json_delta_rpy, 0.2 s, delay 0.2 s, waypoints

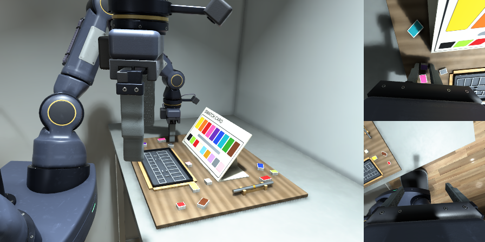R 340 -200 287, 0 0 -100, 0 -100 0, 110. L 365 429 30, 0 0 -100, 14 -99 0, 27. Base. Camera 385 -518 406, 2 95 -31, 100 -1 4

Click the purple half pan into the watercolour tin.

{"right": {"position": {"x": 0.6, "y": -0.7, "z": -0.1}, "rotation": {"roll": 0.0, "pitch": -0.1, "yaw": 0.0}}, "left": {"position": {"x": -0.3, "y": 0.4, "z": 0.2}, "rotation": {"roll": 0.0, "pitch": -0.1, "yaw": 0.0}, "grip": 0.00}, "base": {"forward": -0.1, "left": -0.1, "turn_left": 0.0}}
